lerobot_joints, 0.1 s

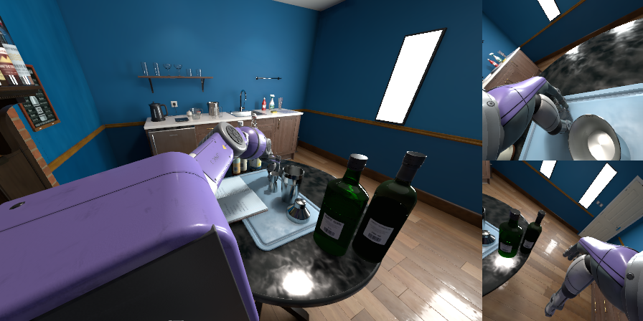R joints 142 10 -65 110 -90 115 -82, 351 55 362, 0 0 -100, 100 0 0, 96, tips 15 -12 123, 21 106 124, 4 106 125, -13 107 122. L joints -56 120 34 38 138 -31 -9, 549 656 25, 0 0 -100, -88 -47 0, 24, tips 15 -25 125, 24 -64 126, 6 -64 126, -10 -40 66. Torso joints 452. Camera 115 84 455, 37 82 -44, 91 -41 0
{"right_j1.pos": 142.0, "right_j2.pos": 10.3, "right_j3.pos": -64.6, "right_j4.pos": 110.3, "right_j5.pos": -90.0, "right_j6.pos": 115.1, "right_j7.pos": -82.0, "right_grip.pos": 100, "right_thumb_x.pos": 14.9, "right_thumb_y.pos": -12.0, "right_thumb_z.pos": 123.1, "right_index_x.pos": 21.1, "right_index_y.pos": 105.6, "right_index_z.pos": 124.2, "right_middle_x.pos": 3.9, "right_middle_y.pos": 106.3, "right_middle_z.pos": 125.3, "right_ring_x.pos": -12.6, "right_ring_y.pos": 106.7, "right_ring_z.pos": 121.6, "left_j1.pos": -56.1, "left_j2.pos": 120.1, "left_j3.pos": 34.5, "left_j4.pos": 38.4, "left_j5.pos": 138.4, "left_j6.pos": -31.0, "left_j7.pos": -9.2, "left_grip.pos": 25, "left_thumb_x.pos": 15.4, "left_thumb_y.pos": -25.3, "left_thumb_z.pos": 124.7, "left_index_x.pos": 23.8, "left_index_y.pos": -64.1, "left_index_z.pos": 125.6, "left_middle_x.pos": 6.5, "left_middle_y.pos": -64.1, "left_middle_z.pos": 125.7, "left_ring_x.pos": -9.7, "left_ring_y.pos": -40.1, "left_ring_z.pos": 66.0, "t1.pos": 452.3}

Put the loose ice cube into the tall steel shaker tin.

{"right_j1.pos": 142.0, "right_j2.pos": 10.3, "right_j3.pos": -64.6, "right_j4.pos": 110.3, "right_j5.pos": -90.0, "right_j6.pos": 115.1, "right_j7.pos": -82.0, "right_grip.pos": 100, "right_thumb_x.pos": 14.9, "right_thumb_y.pos": -12.0, "right_thumb_z.pos": 123.1, "right_index_x.pos": 21.1, "right_index_y.pos": 105.6, "right_index_z.pos": 124.2, "right_middle_x.pos": 3.9, "right_middle_y.pos": 106.3, "right_middle_z.pos": 125.3, "right_ring_x.pos": -12.6, "right_ring_y.pos": 106.7, "right_ring_z.pos": 121.6, "left_j1.pos": -55.9, "left_j2.pos": 120.1, "left_j3.pos": 34.4, "left_j4.pos": 38.5, "left_j5.pos": 138.3, "left_j6.pos": -31.0, "left_j7.pos": -9.1, "left_grip.pos": 9, "left_thumb_x.pos": 15.4, "left_thumb_y.pos": -30.3, "left_thumb_z.pos": 123.7, "left_index_x.pos": 23.8, "left_index_y.pos": -62.1, "left_index_z.pos": 124.6, "left_middle_x.pos": 6.5, "left_middle_y.pos": -62.1, "left_middle_z.pos": 124.7, "left_ring_x.pos": -9.7, "left_ring_y.pos": -40.0, "left_ring_z.pos": 65.3, "t1.pos": 452.3}
